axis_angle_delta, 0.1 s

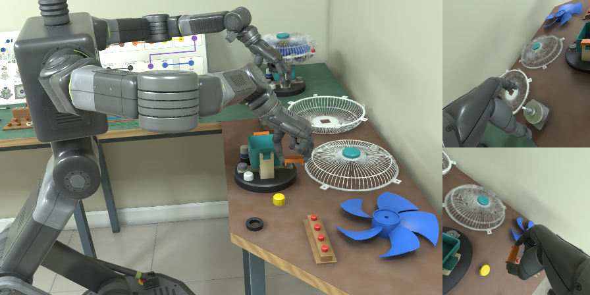R 484 -304 140, 0 0 -100, 95 -31 0, 24, tips 15 19 124, 14 71 125, 6 45 63, -11 42 56, -22 42 51. L 586 144 158, 0 -1 -100, -77 64 -1, 94, tips 15 8 124, 24 -101 126, 6 -102 125, -10 -40 66, -21 -39 60. Camera 110 -1194 688, 19 86 -47, 96 -26 -7

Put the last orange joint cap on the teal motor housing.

right position: -1.6 5.5 0.7; rotation: 0.04 0.01 1.00 2.8; gripper: 0.9; thumb: 0.1 2.0 -0.5; index: 0.3 -2.0 -0.5; middle: 0.0 0.0 0.0; ring: 0.0 0.0 0.0; little: 0.1 -0.1 0.0
left position: 0.0 0.0 0.0; thumb: 0.0 0.0 0.0; index: 0.0 -0.1 0.0; middle: 0.0 0.0 0.0; ring: 0.0 0.0 0.0; little: 0.0 0.0 0.0
